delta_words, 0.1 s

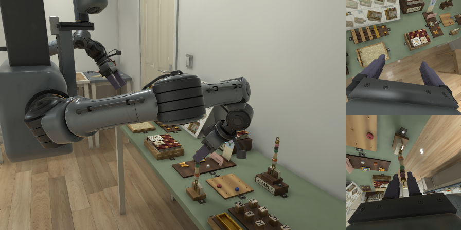R 101 420 841, -49 80 34, -56 1 -83, 24. L -259 293 1358, 58 81 -10, -9 -5 -99, 94. Base. Camera 572, 1 31 95, 100 -2 0

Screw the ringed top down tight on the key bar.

R left 1 up 2 away 1 tipnear 5 tipright 7 L right 0 B500500500
